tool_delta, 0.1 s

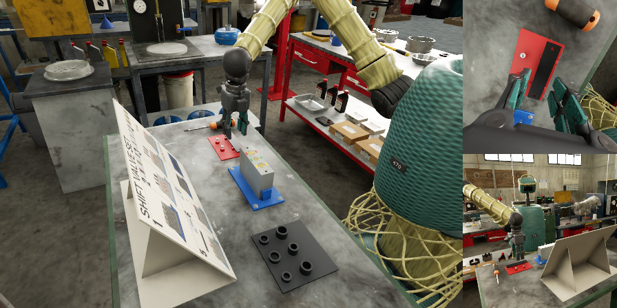R 15 482 805, -1 100 3, 90 0 43, 44. Camera 554, 0 59 81, 100 -1 0

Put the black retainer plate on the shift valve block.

R510502515500497506500
